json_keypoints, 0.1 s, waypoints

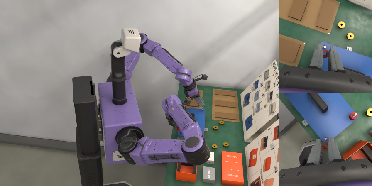R 349 -13 104, 32 26 -91, 64 -77 0, 18. L 513 156 105, 51 -10 -86, -20 -98 0, 18. Base. Camera -98 -1337 1325, 14 79 -59, 98 -18 0
{"right": {"points": [311.0, -44.2, 213.6, 336.6, 2.2, 104.3, 361.2, -27.2, 104.3]}, "left": {"points": [452.7, 168.8, 207.5, 509.7, 137.7, 104.9, 517.2, 174.8, 104.7]}, "base": [0.0, 0.0, 0.000]}

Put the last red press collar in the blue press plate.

{"right": {"points": [313.5, -42.2, 213.8, 344.9, -3.1, 104.3, 357.6, -18.5, 104.3]}, "left": {"points": [455.0, 169.3, 207.6, 513.4, 146.2, 104.8, 517.5, 165.8, 104.7]}, "base": [0.0, 0.0, -0.001]}
